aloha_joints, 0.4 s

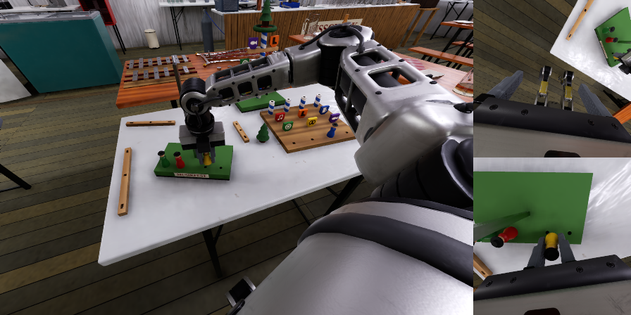R joints 98 45 -110 104 -93 75 86, 455 -206 72, 8 -4 -100, -46 -89 0, 24. L joints 135 32 -104 96 -51 97 -118, 386 120 354, 0 0 -100, 0 -100 0, 110. Torso joints 317. Base. Head -38 45. Camera 104 -50 453, 56 -43 -71, -61 -79 0
[2.356, 0.558, -1.810, 1.679, -0.899, 1.701, -2.055, 1.00, 1.705, 0.789, -1.915, 1.810, -1.627, 1.304, 1.504, 0.22, 0.317, 0.000, 0.000, 0.000, -0.656, 0.787]

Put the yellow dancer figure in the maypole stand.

[2.356, 0.558, -1.810, 1.679, -0.899, 1.701, -2.055, 1.00, 1.663, 0.748, -1.918, 1.748, -1.636, 1.272, 1.490, 0.13, 0.317, 0.000, 0.000, 0.000, -0.653, 0.785]
